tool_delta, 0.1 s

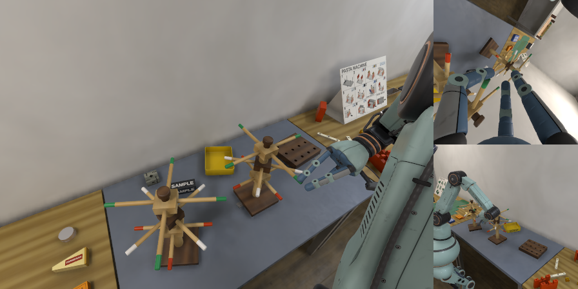R 242 426 325, -81 49 -31, -44 -87 -22, 28, tips 0 -31 146, 13 12 156, -15 8 156. Base. Head -29 42. Camera 730, 0 67 74, 100 0 0

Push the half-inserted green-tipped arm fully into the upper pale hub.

R517500493500500499500t500500500i501500500m500500500 B500500500 E501500
